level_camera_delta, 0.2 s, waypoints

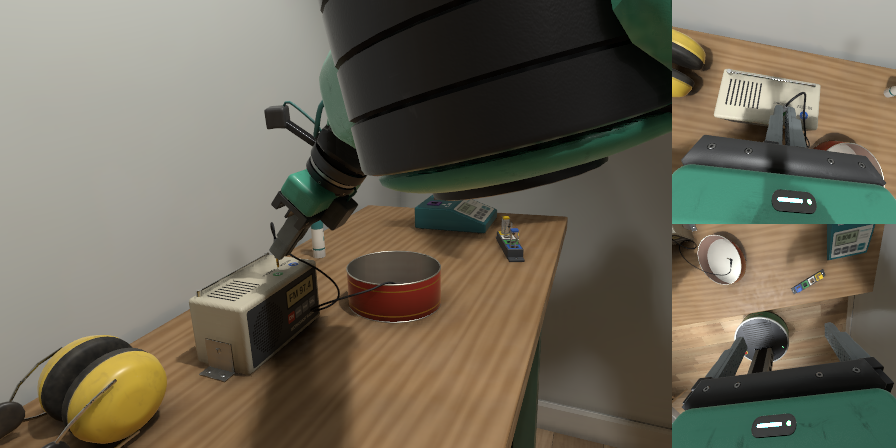R 279 -64 793, 0 100 0, 47 0 88, 110. L -82 197 606, -56 77 31, 48 0 88, 5. Camera 325, -2 27 96, 100 7 0

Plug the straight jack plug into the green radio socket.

R500500500500500500500 L500500500500500500495
